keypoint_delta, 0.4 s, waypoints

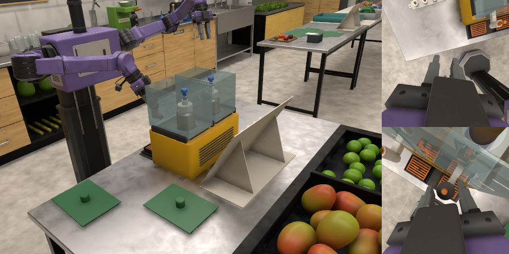R -180 487 1206, 50 87 1, 3 0 -100, 49. L 60 291 1574, 13 96 -26, -90 0 -43, 26. Base. Camera 718, -2 45 89, 100 4 0

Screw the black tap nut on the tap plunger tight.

R503500522503501406485501507 L500500500500500499500500501 B500500500
